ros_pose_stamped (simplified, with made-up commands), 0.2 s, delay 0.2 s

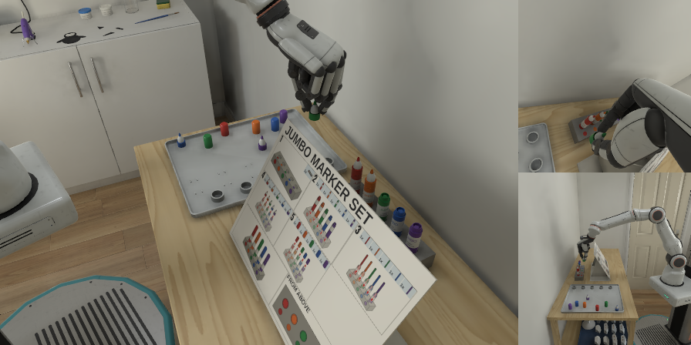R 672 -346 252, -1 0 -100, 45 -89 0, 3, tips 22 48 177, 23 81 178, 9 64 89, -14 61 80, -31 59 72. Base. Camera 130 -900 715, 44 63 -64, 79 -61 -6
pose: {position: {x: 0.6724, y: -0.3460, z: 0.2525}, orientation: {x: -0.972, y: -0.233, z: 0.005, w: 0.000}}
gripper: {position: 0.0030}
thumb: {thumb_x: 0.0217, thumb_y: 0.0483, thumb_z: 0.1766}
index: {index_x: 0.0235, index_y: 0.0814, index_z: 0.1784}
middle: {middle_x: 0.0093, middle_y: 0.0638, middle_z: 0.0893}
ring: {ring_x: -0.0144, ring_y: 0.0609, ring_z: 0.0796}
little: {little_x: -0.0311, little_y: 0.0591, little_z: 0.0722}
base: {forward: 0.0000, left: 0.0000, turn_left: 0.000}

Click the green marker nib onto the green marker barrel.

pose: {position: {x: 0.6858, y: -0.4425, z: 0.2499}, orientation: {x: -0.970, y: -0.242, z: 0.002, w: -0.007}}
gripper: {position: 0.0000}
thumb: {thumb_x: 0.0235, thumb_y: 0.0633, thumb_z: 0.1724}
index: {index_x: 0.0255, index_y: 0.0667, index_z: 0.1732}
middle: {middle_x: 0.0092, middle_y: 0.0634, middle_z: 0.0893}
ring: {ring_x: -0.0151, ring_y: 0.0615, ring_z: 0.0794}
little: {little_x: -0.0304, little_y: 0.0589, little_z: 0.0726}
base: {forward: 0.0000, left: -0.0001, turn_left: 0.000}
